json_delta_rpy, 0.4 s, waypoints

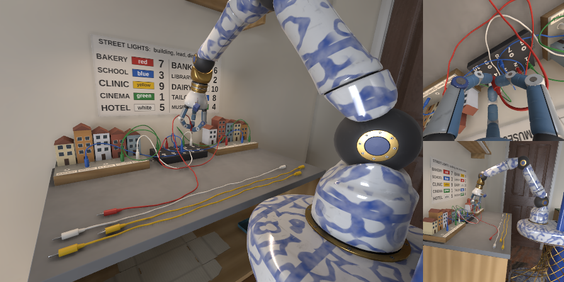R 618 32 136, 27 2 -96, 84 49 24, 8, tips 0 -11 142, 11 5 132, -12 5 132. Base. Camera -41 406 279, 79 -57 -25, -57 -82 4

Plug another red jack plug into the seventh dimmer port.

{"arm": {"position": {"x": 42.0, "y": 60.2, "z": -43.5}, "rotation": {"roll": 8.1, "pitch": -3.2, "yaw": -10.0}, "grip": 0.00, "thumb": {"thumb_x": 0.0, "thumb_y": 4.2, "thumb_z": -1.8}, "index": {"index_x": -16.0, "index_y": -4.4, "index_z": -11.4}, "middle": {"middle_x": 14.9, "middle_y": -5.3, "middle_z": -11.1}}, "base": {"forward": -0.1, "left": 0.0, "turn_left": 0.0}}
